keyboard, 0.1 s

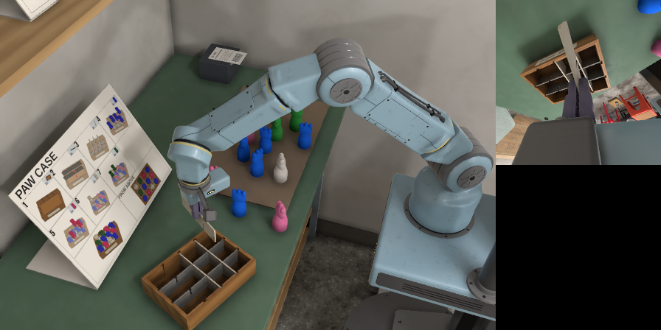R -108 911 820, 0 100 0, 81 0 58, 2. Base. Camera 1866, 0 68 73, 100 -1 0

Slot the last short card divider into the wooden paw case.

> a6 s23 q2 x2
